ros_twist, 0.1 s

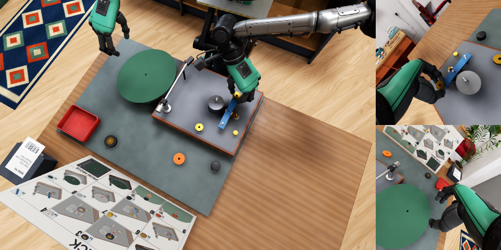R 442 -230 1050, 0 -1 -100, 100 -8 0, 50, tips 15 14 124, 24 79 125, 6 79 125, -10 40 66, -22 39 60. L 423 151 944, 2 -2 -100, -43 -90 1, 17, tips 15 -29 124, 24 -60 125, 6 -61 126, -10 -40 61, -21 -39 55. Base. Camera 745 163 1588, -25 -18 -95, -40 92 -6

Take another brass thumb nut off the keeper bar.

right_twist: {linear: {x: 0.000, y: 0.000, z: 0.000}, angular: {x: 0.00, y: 0.00, z: 0.00}}
right_gripper: {position: 0.050}
right_thumb: {thumb_x: 0.000, thumb_y: 0.000, thumb_z: 0.000}
right_index: {index_x: 0.000, index_y: 0.000, index_z: 0.000}
right_middle: {middle_x: 0.000, middle_y: 0.000, middle_z: 0.000}
right_ring: {ring_x: 0.000, ring_y: 0.000, ring_z: 0.000}
right_little: {little_x: 0.000, little_y: 0.000, little_z: 0.000}
left_twist: {linear: {x: -0.002, y: 0.003, z: 0.002}, angular: {x: 0.00, y: 0.00, z: 2.03}}
left_gripper: {position: 0.002}
left_thumb: {thumb_x: 0.000, thumb_y: 0.000, thumb_z: 0.000}
left_index: {index_x: 0.000, index_y: 0.000, index_z: 0.000}
left_middle: {middle_x: 0.000, middle_y: 0.000, middle_z: 0.000}
left_ring: {ring_x: 0.001, ring_y: -0.004, ring_z: -0.015}
left_little: {little_x: -0.002, little_y: -0.006, little_z: -0.013}
cmd_vel: {linear: {x: 0.000, y: 0.000}, angular: {z: 0.00}}
